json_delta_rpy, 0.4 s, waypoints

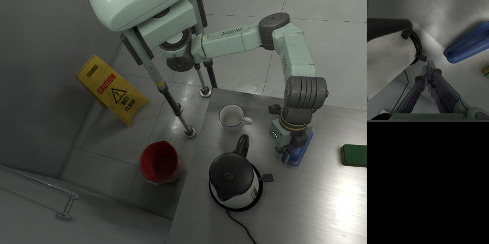R 765 72 146, 22 -26 -94, 12 96 -24, 0. Camera 877 -108 876, -44 -2 -90, 44 87 -24

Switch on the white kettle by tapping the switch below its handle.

{"arm": {"position": {"x": 37.2, "y": -42.4, "z": -49.3}, "rotation": {"roll": 0.0, "pitch": -0.1, "yaw": 0.1}}}
